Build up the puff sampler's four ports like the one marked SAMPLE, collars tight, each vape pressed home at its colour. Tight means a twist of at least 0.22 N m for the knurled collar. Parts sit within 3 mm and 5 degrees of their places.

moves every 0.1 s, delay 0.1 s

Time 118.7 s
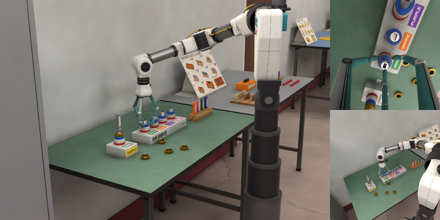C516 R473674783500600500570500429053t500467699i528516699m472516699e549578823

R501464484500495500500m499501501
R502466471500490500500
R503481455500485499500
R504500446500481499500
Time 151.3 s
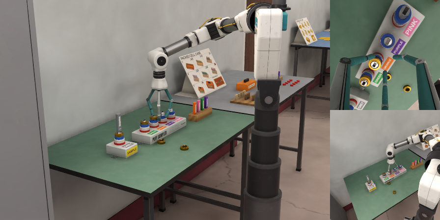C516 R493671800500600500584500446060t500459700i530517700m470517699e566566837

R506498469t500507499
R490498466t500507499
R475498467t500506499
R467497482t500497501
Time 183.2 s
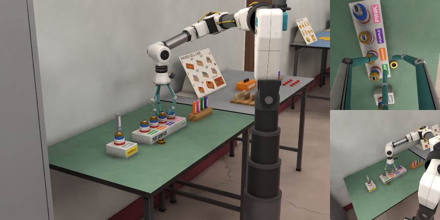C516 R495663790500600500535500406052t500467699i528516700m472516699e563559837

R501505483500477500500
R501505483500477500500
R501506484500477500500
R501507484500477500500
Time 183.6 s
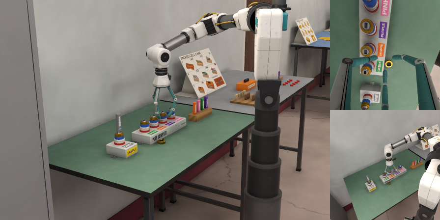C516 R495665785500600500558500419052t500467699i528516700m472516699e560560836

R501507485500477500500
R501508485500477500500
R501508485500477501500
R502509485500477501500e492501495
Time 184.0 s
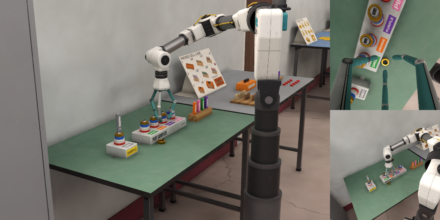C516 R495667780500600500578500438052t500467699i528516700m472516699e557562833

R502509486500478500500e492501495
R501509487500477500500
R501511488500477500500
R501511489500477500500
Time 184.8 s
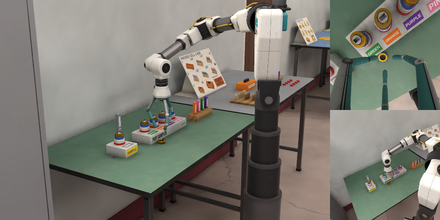C516 R495675772500600500599500486052t500467699i528516700m472516699e551565829

R501514492500477501500
R501514494500477501500
R501514495500477501500
R501515496500477500500
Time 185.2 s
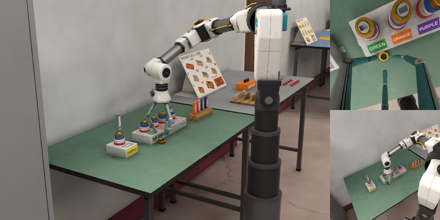C516 R495680770500600500599500514052t500467699i528516700m472516699e549567827

R500515496500477500500
R501515497500479500500
R501510498500485500500
hold
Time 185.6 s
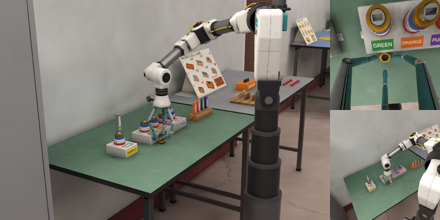C516 R495686769500600500592500540052t500467699i528516700m472516699e548569825

hold
hold
hold
R501502499500504500500
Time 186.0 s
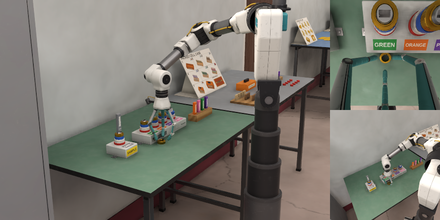C516 R495687769500600500589500546052t500467699i528516700m472516699e548570825

R500505499500507501500
R500509499e498503497
R500511499501504500500
R501511499
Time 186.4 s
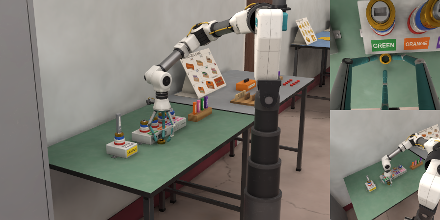C516 R495690769500600500591500541052t500467699i528516700m472516699e548571824

R501509499
hold
hold
hold
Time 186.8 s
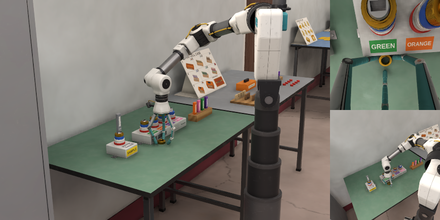C516 R495693769500600500592500540052t500467699i528516700m472516699e546572823

hold
Rt500504500i495498500m504497500
hold
Rt500504500i495497500m504497500
Rt500504500i495497500m504498500
Rt500504500i500499500m504498500
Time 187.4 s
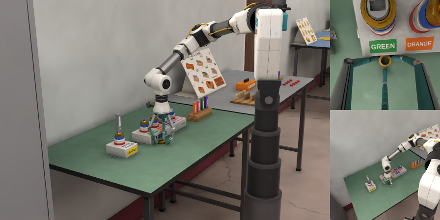C516 R495693769500600500592500540044t500471699i524515700m476514699e546572823

Rt500499500m504498500
Rt500499500m504498500
Rm504498500
R501499499m504498500
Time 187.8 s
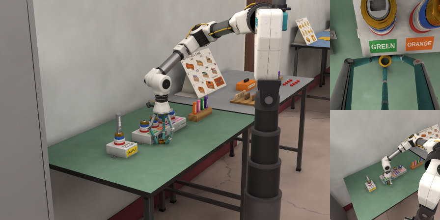C516 R495693769500600500592500540040t500471700i525515700m481511699e546572823

Rm504498500
Rm504498500
Rm504498500
Rt500502499i497498499m501499499
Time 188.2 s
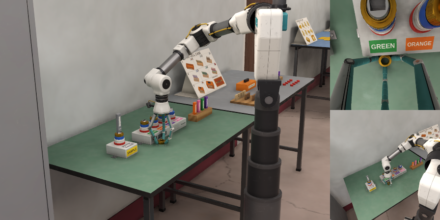C516 R495693769500600500592500540037t500471700i525514700m485509700e546572823

Rt500507498i491495497m507496497
Rt500508498i489494497m509495496
Rt500509498i488493497m511493496
Rt500510497i486492496m513492495
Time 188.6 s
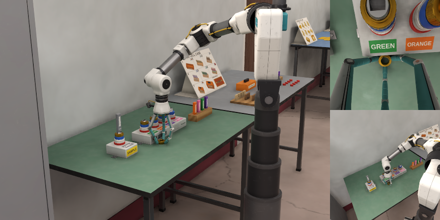C516 R495693769500600500592500540034t500473699i523514699m486508699e546572823

Rt500511498i486491496m514492495
Ri485491496
Rt500512497i485490495
Rm514491494
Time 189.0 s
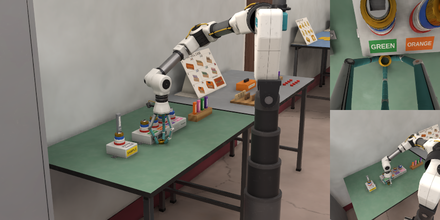C516 R495693769500600500592500540033t500473699i523513699m487508699e546572823

Ri484490495m515491494
R501496499t500512497i483489495m515490494
R502485498t500513497m516490494
R504470498500499501500
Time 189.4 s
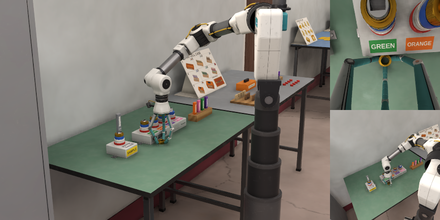C516 R495692769500600500592500540032t500474699i523513699m487508699e546572823

R505453498500496501500i482489494m516489493
R507442501500491500500t500515496i480488493m517489493
R508441510500485499500t500516496i479487493m518488493
R509447523500481499500m518488492
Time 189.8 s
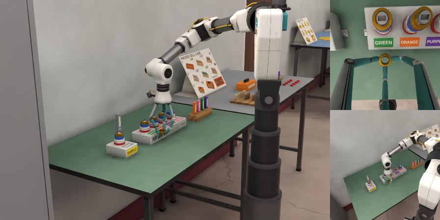C516 R496677769499600500589501545032t500474699i523514699m487508699e549566827

R510461539500478499500
R511475551500477500500
R510486558500477500500
R510492560500477500500e541488522
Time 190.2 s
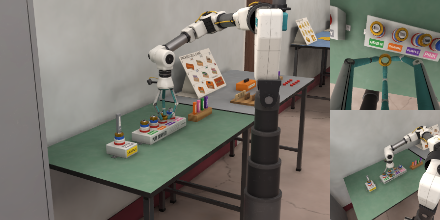C516 R499665782499600500575500566032t500474699i522514699m487507698e559558835

R510495561500477499500e537489518
R510496561501477500500
R510496561501477500500i480485493m518490493
R510495561501477500500
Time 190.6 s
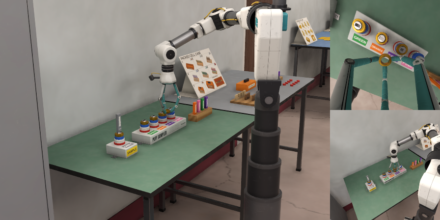C516 R503664803500600500555500584032t500474699i522514699m487507698e572554842

R509495562500477500500
R509496560500477500500
R509500554501479500500
R507503544501483500500
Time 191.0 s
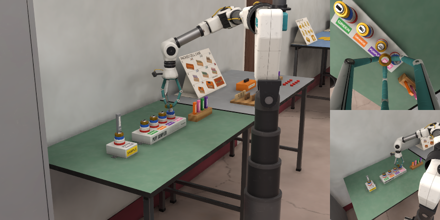C516 R506663824500600500530500595031t500474699i523514699m488507698e583553845

R505503527501489500500
Ri480484492m518491493
R501499502
hold
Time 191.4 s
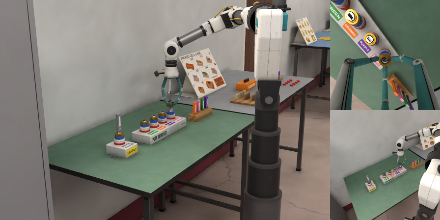C516 R507664834500600500518500598031t500474699i523513699m488507698e587553846

hold
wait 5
R502502498
R503506498
R503510498m516491494
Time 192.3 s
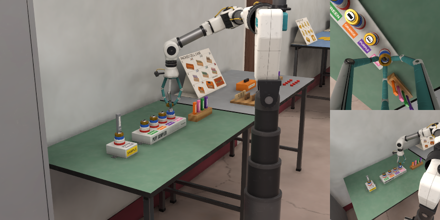C516 R507664834500600500518500598031t500474699i523513699m488507698e587553846

R502511499
R501511499
R501510499
R501506499
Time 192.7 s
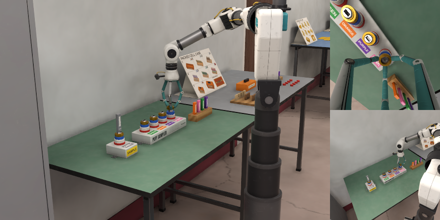C516 R507669834500600500518499598032t500474699i523513699m488507698e586554846

hold
hold
hold
R501499497499518500500
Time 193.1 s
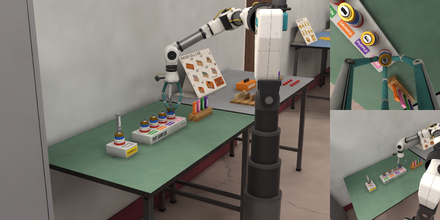C516 R507670834500600500518500598032t500474699i523513699m488507699e585555846

R501499495499536500500e499498500
R501499494500550500500
R500499494500554500500m516488493
R500499494500555500500
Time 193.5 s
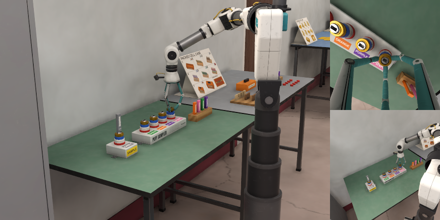C516 R507670833500600500555500583032t500474699i524512699m489509699e585554846

R499499494500555500500
R498499494500556500500
R498499494500556500500
R497499495500556500500i478487493m515487494e496499499
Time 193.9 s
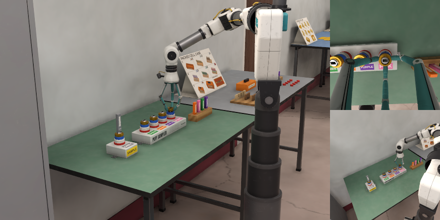C516 R507671832500600500594500533032t500474699i524512699m489508699e584555846

R497499496500556500500
R496498496500556500500
R496499497500553500500
R498499498500538500500
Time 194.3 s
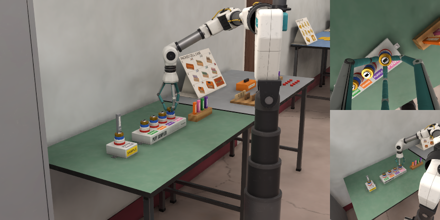C516 R506671831500600500595500469031t500474699i524513699m489507699e583555845

hold
hold
hold
hold
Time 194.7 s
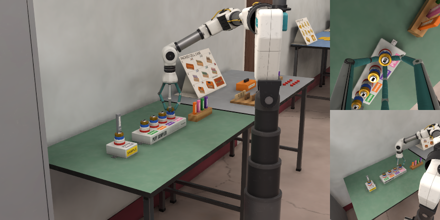C516 R505671831500600500584500446031t500474699i524513699m489507699e582555845

R501498498t500512497i483489495m511492496
Rt500504499i494496499m504497499
Rt500499500i501500500m499500500
Rt500499500i501501500m499501500
R500498499t500499500i501501500m498501500
Rt500498500i501501500m498501500
R501499501t500494500i504503500m494503500
R501499503t500493500i507504499m487507500
R503499505t500496500i504503499m486508500
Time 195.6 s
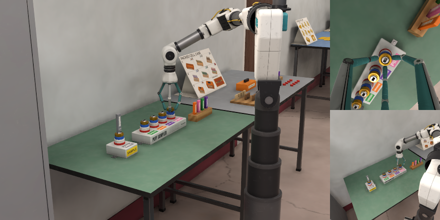C516 R505670831500600500584500446040t500469699i527515700m485509699e582555845

R504499504t500500501i500501500m490506500
R508499500m495503500
R513499496t500501500
R520499500
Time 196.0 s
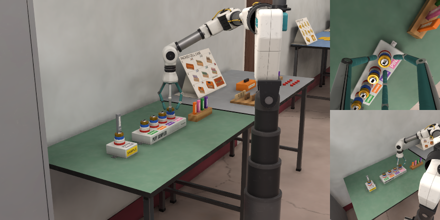C516 R506671832500600500584500446056t500465700i530518699m471517699e583555845

R526499505
R530499503
R530499493t500506499
R520499479t500509499
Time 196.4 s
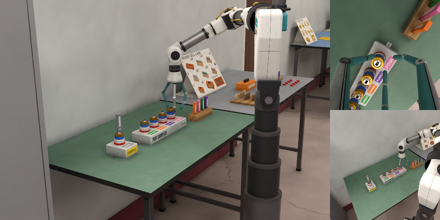C516 R512671833500600500584500446060t500459700i530518700m470517699e590554847

R507499468t500510499
R490498465t500510499
R476498467
R470498485t500496501e472503494
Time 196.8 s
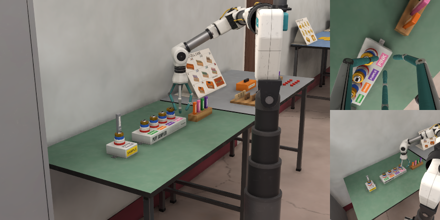C516 R518671827500600500583500445051t500474698i530518700m470517699e592554847

R472498502t500492502
R482498518t500490502
R495499528t500491501
R511500531t500491501
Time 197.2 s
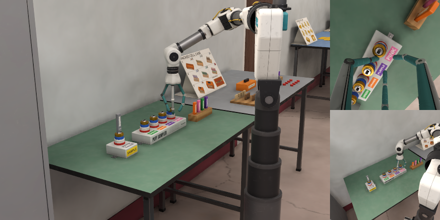C516 R508671824500600500584500446052t500472699i530518700m470517699e584555845

R523500526
R530500511
R529499495t500505499
R519499479t500507499
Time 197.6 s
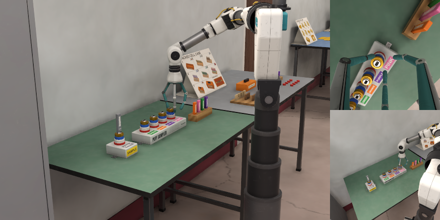C516 R513671833500600500584500446061t500458700i530518700m470517699e590554847

R507499469500500500500t500509499
R491498465t500509499
R476498465t500509499
R466497480
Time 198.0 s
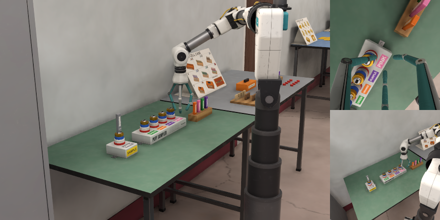C516 R519671828500600501583500444052t500471698i530518700m470517699e592553847

R469497501t500493501
R482498518t500490502
R497500527
R511500530t500493501
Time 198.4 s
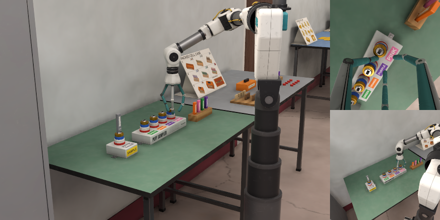C516 R508671824500600500584500446053t500471699i530518700m470517699e584555845

R524501526
R531501511
R530499495t500506500
R520499479t500508500
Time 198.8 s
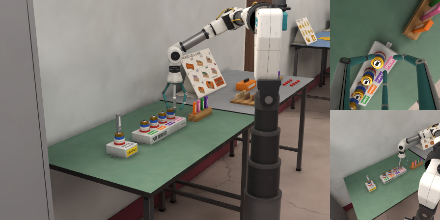C516 R513671833499600500584500446061t500459700i530518700m470517699e590554847

R507498468t500509499e497498500
R491498462t500509499e481500497
R475498461
R465497479
